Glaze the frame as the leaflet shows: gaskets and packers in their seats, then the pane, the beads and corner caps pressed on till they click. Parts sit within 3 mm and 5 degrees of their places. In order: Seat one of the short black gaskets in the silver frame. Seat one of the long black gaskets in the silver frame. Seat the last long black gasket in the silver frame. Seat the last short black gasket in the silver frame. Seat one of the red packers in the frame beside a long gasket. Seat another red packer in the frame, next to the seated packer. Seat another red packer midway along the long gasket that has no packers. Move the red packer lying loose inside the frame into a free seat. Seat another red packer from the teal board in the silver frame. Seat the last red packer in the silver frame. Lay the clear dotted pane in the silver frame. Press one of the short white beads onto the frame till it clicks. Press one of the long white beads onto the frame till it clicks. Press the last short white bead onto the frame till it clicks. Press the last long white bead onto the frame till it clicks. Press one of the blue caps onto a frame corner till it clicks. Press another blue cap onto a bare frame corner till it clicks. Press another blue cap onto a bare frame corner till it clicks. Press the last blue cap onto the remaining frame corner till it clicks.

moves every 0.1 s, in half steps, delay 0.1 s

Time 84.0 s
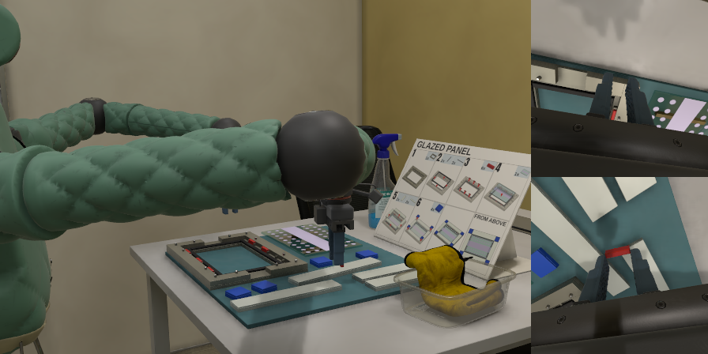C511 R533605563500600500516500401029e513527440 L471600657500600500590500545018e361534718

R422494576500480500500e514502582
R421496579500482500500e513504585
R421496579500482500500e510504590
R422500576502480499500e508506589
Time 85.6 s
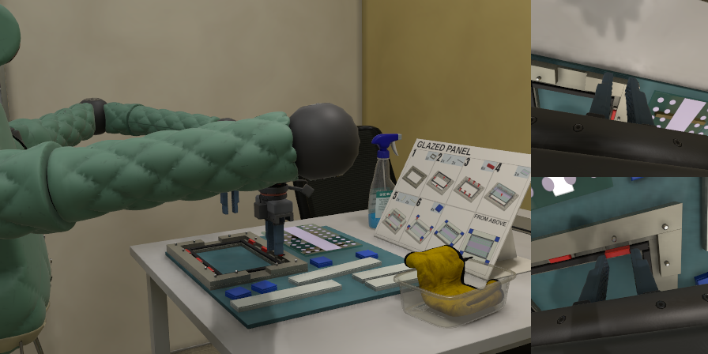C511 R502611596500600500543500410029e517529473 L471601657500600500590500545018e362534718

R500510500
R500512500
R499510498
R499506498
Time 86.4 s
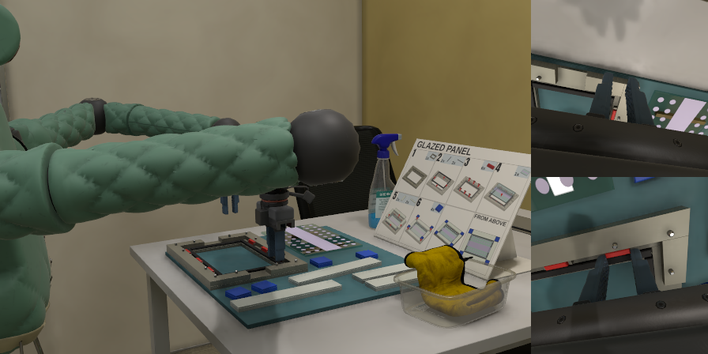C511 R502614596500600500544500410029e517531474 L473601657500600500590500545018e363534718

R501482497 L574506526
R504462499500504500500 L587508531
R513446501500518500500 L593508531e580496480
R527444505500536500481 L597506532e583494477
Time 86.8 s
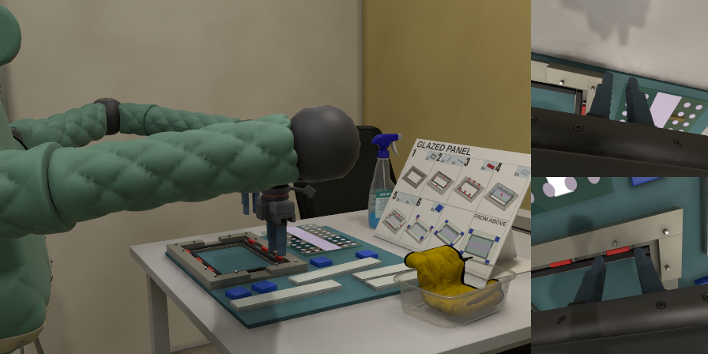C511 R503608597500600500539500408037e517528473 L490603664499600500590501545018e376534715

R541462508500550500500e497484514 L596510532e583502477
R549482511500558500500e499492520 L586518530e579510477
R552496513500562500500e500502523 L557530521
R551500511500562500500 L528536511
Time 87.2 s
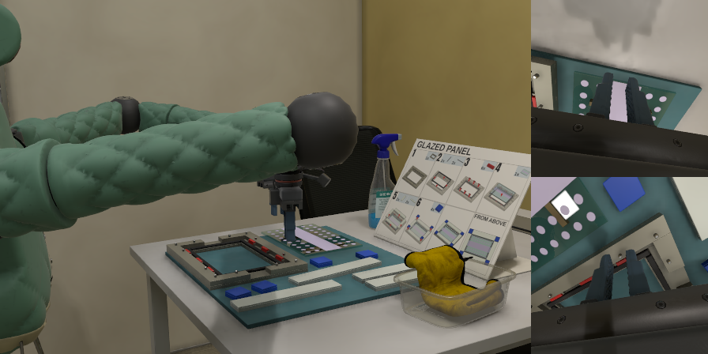C511 R513604599500600500500500400018e516525475 L507608670499600500590501545018e389534712

R549496511502564499500 L508522503
R550494513502564499500
R549496511500560500500
R551498511499562498500
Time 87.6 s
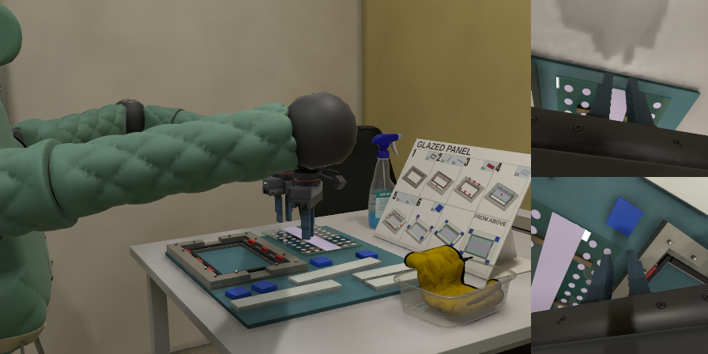C511 R524604602499600500456500410018e516525478 L509611670500600500590500545018e390535711

R553498510501562497500e499504530
R554498512502562499500e498502535
R549502511500560500500e499510537
R547508512500556500500
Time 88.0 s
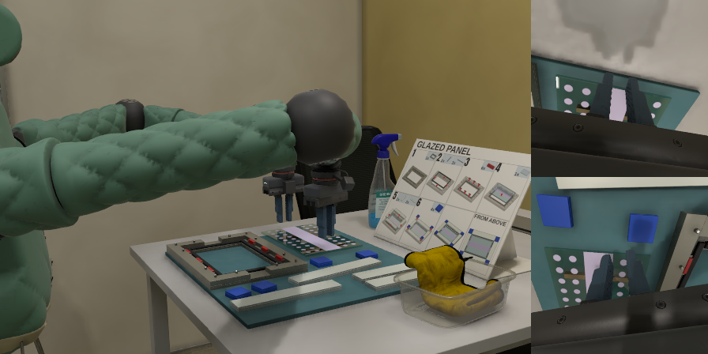C511 R534604605499600500424499435018e516524481 L509611670500600500590500545018e390535711

R533526507501540497500
R518540502501522497500
R504530499
R499508498
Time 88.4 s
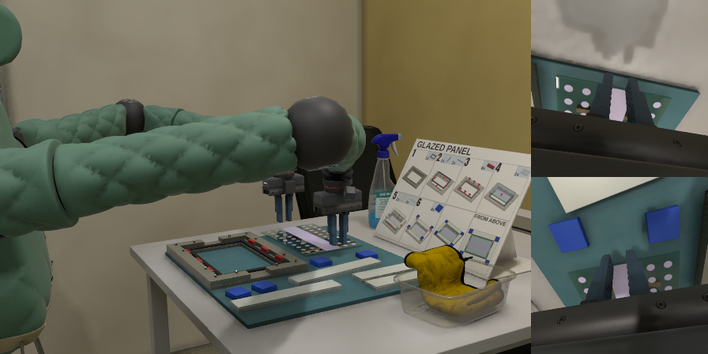C511 R540611606500600500410500456018e516528485 L509611670500600500590500545018e390535711

hold
R497496499500500500500
R499496498
hold
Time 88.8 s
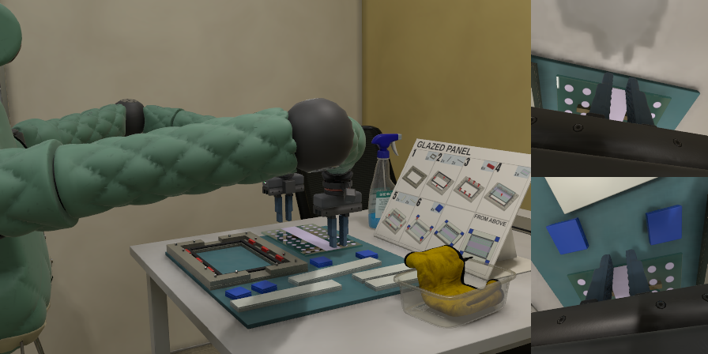C511 R540611606500600500410500456018e516528485 L509611671500600500590500545018e390535711

R500504500505500502500 L500504496497500499500
R497518503510500505500 L502518495492500495500
R498526505510500505500 L502526495489500493500
R497526503508500503500 L501526497492500497500
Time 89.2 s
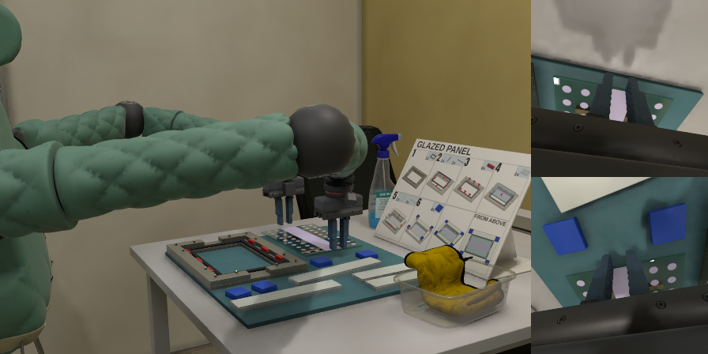C511 R540615607498600505410500455018e517531483 L509615670503600495590500545018e389538712

R497516503 L502516493
R495504504 L504504488
R494498507 L503496486
R493496509 L504496488
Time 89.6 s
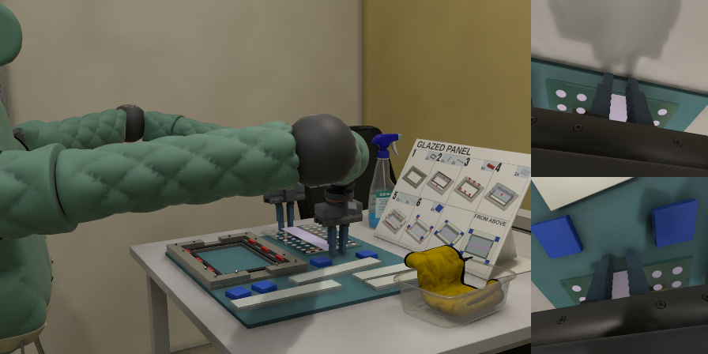C511 R540617609497600506410500456018e517533483 L510617669503600494590500544018e390539712

R493498509 L504496488
hold
hold
R493486509 L504484488
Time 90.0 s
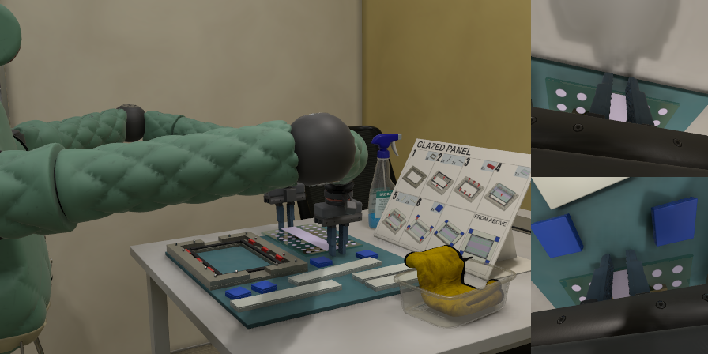C511 R540617609497600505410500456018e517533484 L510617669502600495590500545018e390539712

R493474509 L503472486
R488462507 L501460485e509492496
R479456501 L492456479e506490498
R460464490 L473464468e494494502
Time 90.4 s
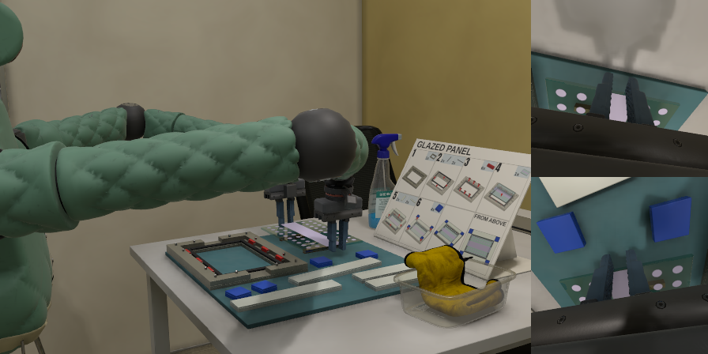C511 R540613608498600505410500456018e517531484 L510613669502600495589500545018e390538712

R442480477 L455480455e484498504
R434490472e501502474 L447490450
R433492470 L444492448
R434488472 L444490448
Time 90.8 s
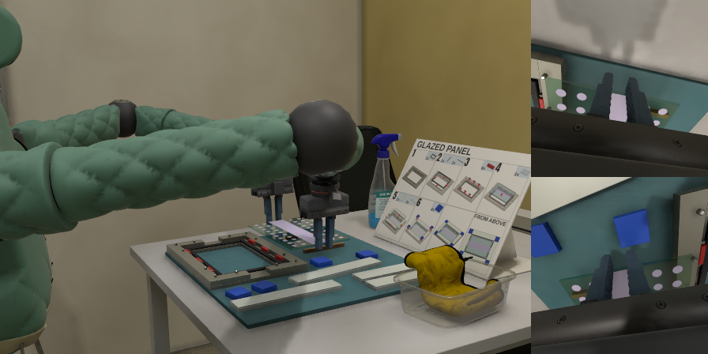C511 R528610601498600505410500456018e516526475 L498610661503600496589500545018e382535714

R431496470 L442494449
R431494470 L444494448
R430494469 L443494446
R430494469e500502477 L442494447
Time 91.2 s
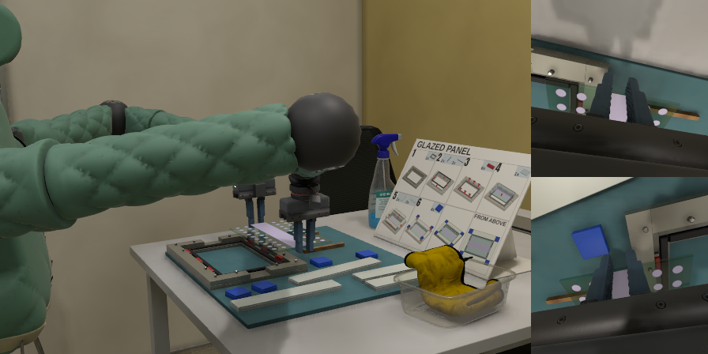C511 R516610593498600505410500456018e516524467 L486610653502600496589500545018e375536716

R431494470e499498479 L442494447
R432492472 L444494448
R431494470 L442494449
R431494470 L444494448e484502504
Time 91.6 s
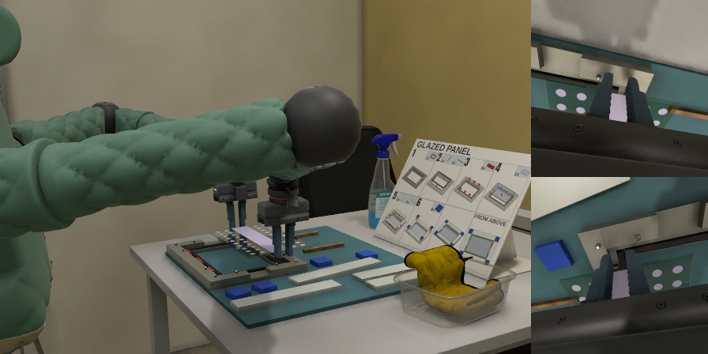C511 R505610586498600505410500456018e516522462 L475610646502600496589500545018e370537717

R431494470 L443496446e484498504
R439498474 L452498452
R450504480 L460504457
R466510489 L477510468
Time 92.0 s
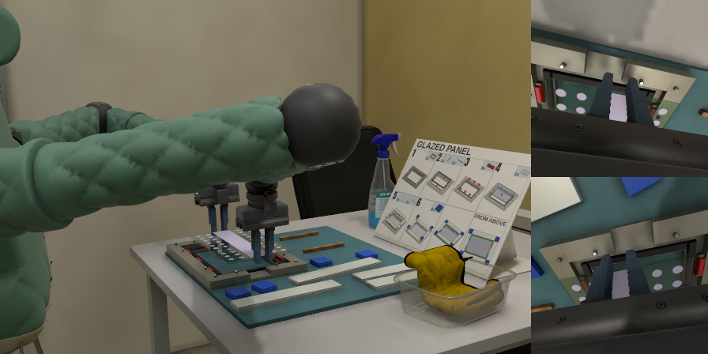C511 R493611578498600505410500456018e515521456 L464611638502600496590500545018e365537718

R478512498 L491514476
R487508505 L499506481
L501498485
R490494508505500502500
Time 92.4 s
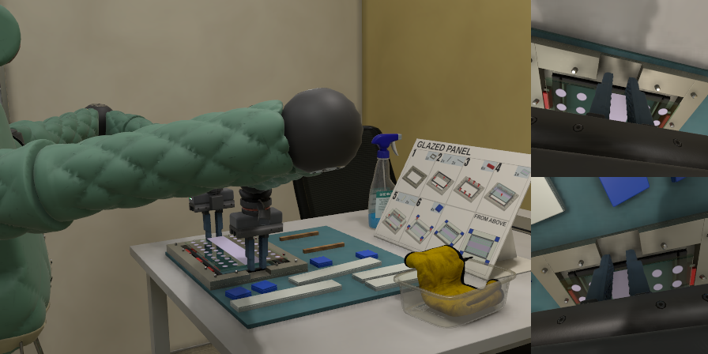C511 R491614576498600504410500456018e515523455 L461614636502600496590500545018e364539718

hold
hold
R493496509 L503498486
R492498507 L503500486495500498500
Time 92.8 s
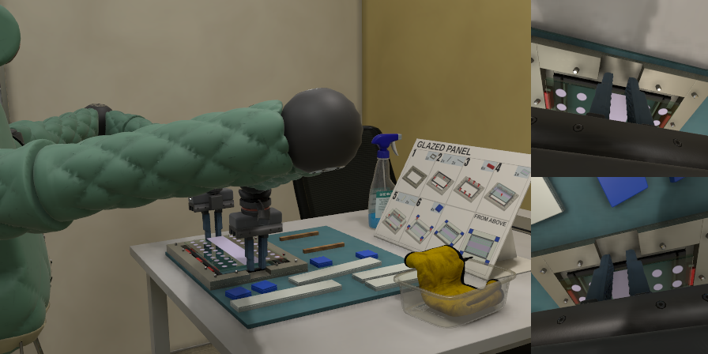C511 R491614576498600504410500456018e515523455 L461614636502600496590500545018e364539718

R492500507 L503502486
R490502508 L503502486
R491504510e504510509 L503504486
R491504510 L503504486
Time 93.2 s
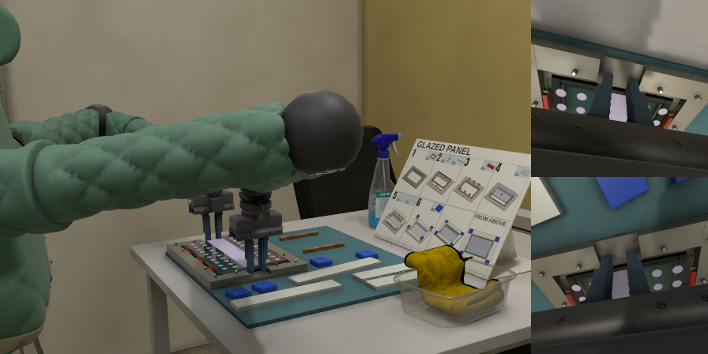C511 R490615576498600504410500456018e515524455 L461615636502600495590500544018e364539718

hold
hold
L504496488
hold
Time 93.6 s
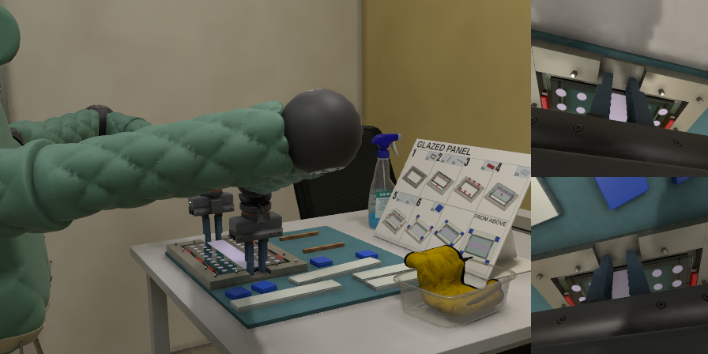C511 R490616576497600504410500456018e515523455 L461616636502600495590501544018e365540718

R493496509
R495496504 L501496491
R498496501 L499496496
R499496496 L496496501
R501494491 L496494506
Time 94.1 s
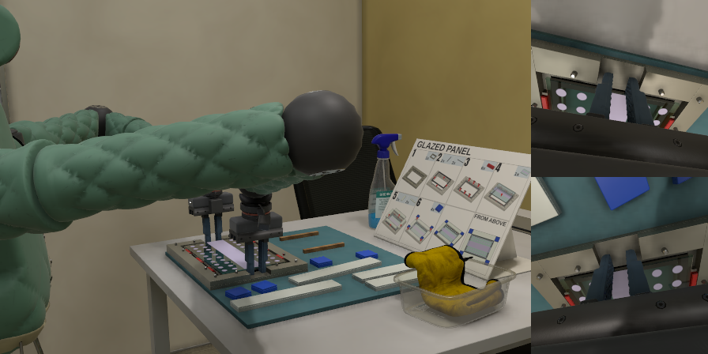C511 R491616576497600506410500456018e515524454 L461616636503600494590500544018e363540718

R501482491 L495480504
R502466495500498500500 L500462500499502498500
R511448496500492500500 L507444495500512500500
R526440496500482500538 L514436492501526502540e524474495
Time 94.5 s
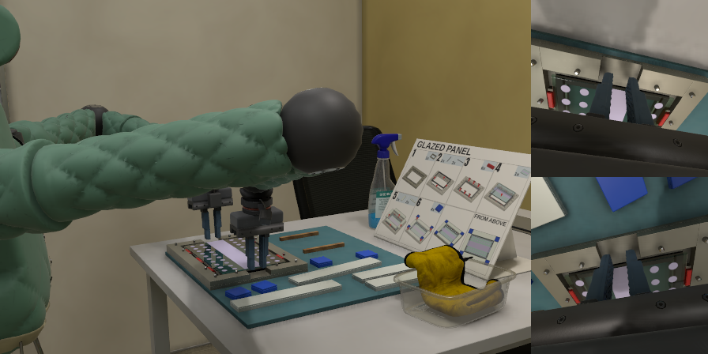C511 R492610575497600506411500454018e515522452 L461610637503600493591500542018e362539719

R553452493499464498500 L527450486503542501540e542476493
R574476491497448499500 L536472482504556499540e554486490
R584494492497442499500 L539490483503562501540e560492488
R584498492497442499500 L539494485503562501531e561492486
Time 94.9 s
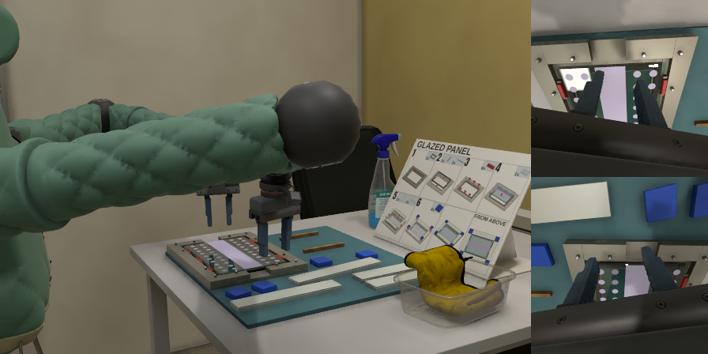C511 R503604574496600504427500431056e514520449 L467603634501600494599500511050e368535717

R583496492499440496500 L539494483504562499500e557494487
R584494492499438496500 L538490481504564499500e560494484
R584496492499440496500 L538490481504562499500e559494482
R584498492499442496500 L539492483504562499500e554496484
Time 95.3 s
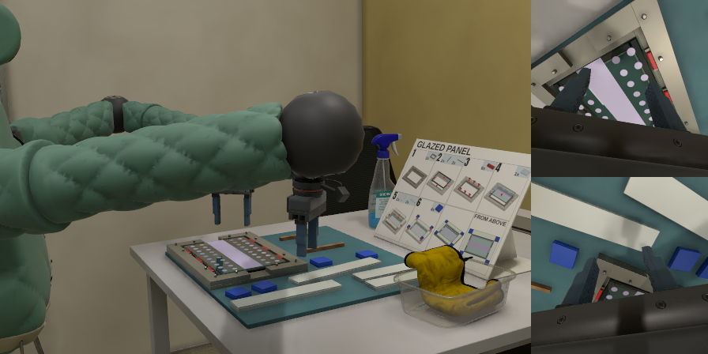C511 R521604573496600501464499407056e514523448 L475602631498600497594500466070e379533715

R584496492501442497500 L541492484501560497500e553500482
R586496491501440497500 L540492483501562497500e551500483
R586498491500440496500 L539492483503562497500e552504480
R585500494500440496500 L537492484503560497500e547502482
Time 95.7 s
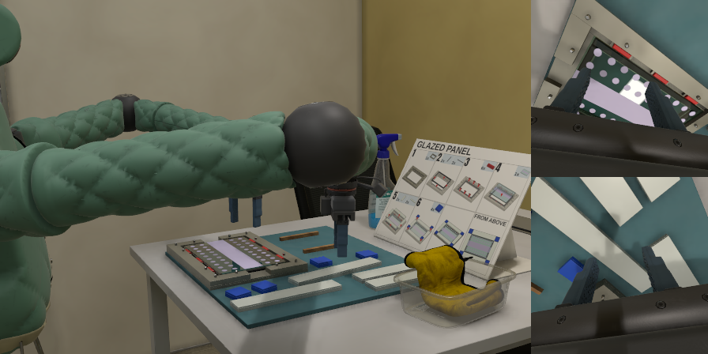C511 R542604571498600500511500401056e515527449 L485601628499600499566500424070e391532711

R579508494500444496500 L529494487501548497500e537504486
R571518495501450497500 L522494490501534497500e528502489
R546530498501468497500 L510494492501518497500
R523536500
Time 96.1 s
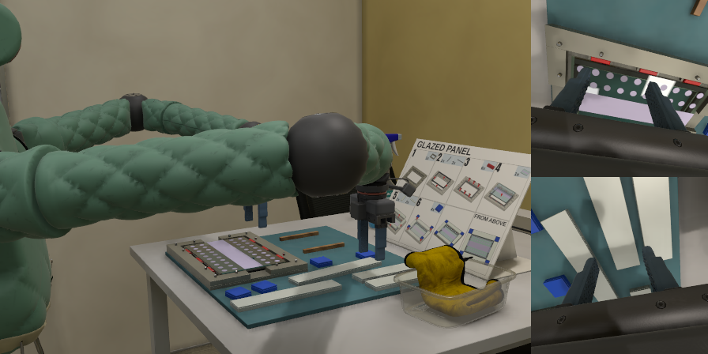C511 R556607570499600500542500409056e516530451 L490601626500600500544500410070e395531709

R506524500 L499496498500500500500
R500506500
hold
hold
R507500502500500500488
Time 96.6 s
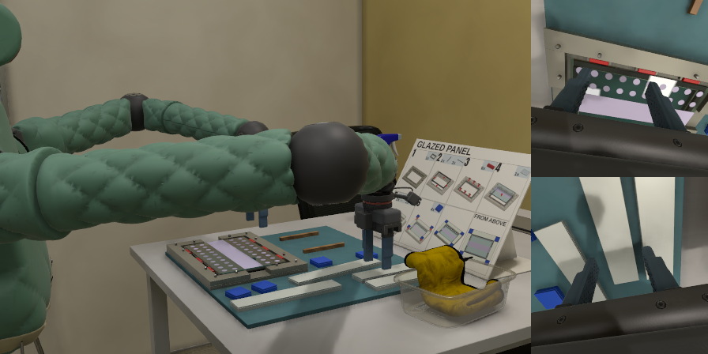C511 R558612571500600500544500410056e517534453 L490600626500600500543500410070e395531709

R516504509
R522510513
R524514512
R516518509
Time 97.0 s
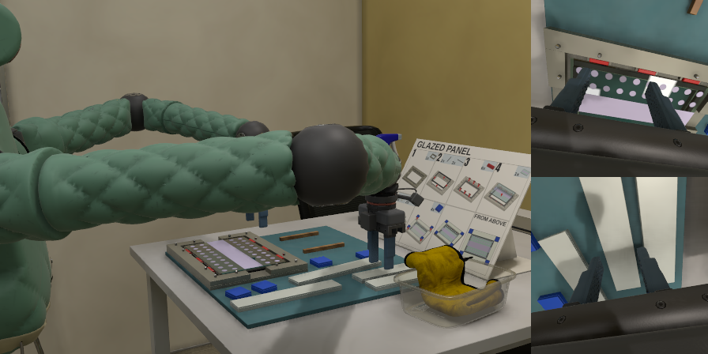C511 R561613573500600500544500410044e517535456 L490601626500600500543500410070e395531709

R508520503
R502514499
R501504497
hold
